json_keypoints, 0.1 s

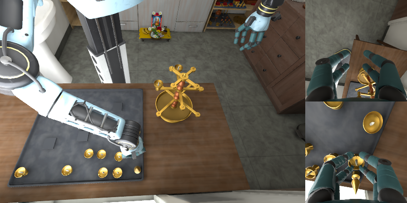R 485 -268 50, 0 0 -100, 42 91 0, 10, tips 19 -12 130, 19 14 131, -19 14 131, -19 -13 131. L 502 379 299, 0 0 -100, 88 -47 0, 32, tips 19 24 131, 19 -24 131, -19 -24 131, -19 24 131. Base. Camera 622 -321 686, -36 39 -85, 68 74 5
{"right": {"points": [484.3, -267.1, 169.5, 478.2, -281.3, 49.5, 491.1, -253.8, 49.5], "thumb": [19.0, -12.2, 130.4], "index": [18.6, 14.3, 130.5], "middle": [-18.6, 14.5, 131.0], "ring": [-18.6, -12.9, 130.8]}, "left": {"points": [502.1, 379.7, 418.9, 525.3, 367.1, 299.0, 479.4, 391.5, 298.8], "thumb": [18.8, 24.2, 131.3], "index": [18.6, -24.0, 130.7], "middle": [-18.6, -24.5, 130.8], "ring": [-18.6, 24.2, 131.0]}, "base": [0.0, 0.0, 0.000]}

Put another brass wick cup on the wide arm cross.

{"right": {"points": [482.8, -253.6, 202.9, 478.8, -263.3, 82.9, 487.0, -245.0, 82.9], "thumb": [18.8, -6.6, 128.1], "index": [18.6, 6.0, 127.1], "middle": [-18.6, 3.3, 127.1], "ring": [-18.6, -3.2, 126.6]}, "left": {"points": [502.0, 379.8, 419.0, 525.2, 367.2, 299.1, 479.2, 391.5, 299.0], "index": [18.6, -24.9, 130.6], "middle": [-18.6, -24.4, 130.7], "ring": [-18.6, 24.7, 130.9]}, "base": [0.1, 0.0, 0.000]}
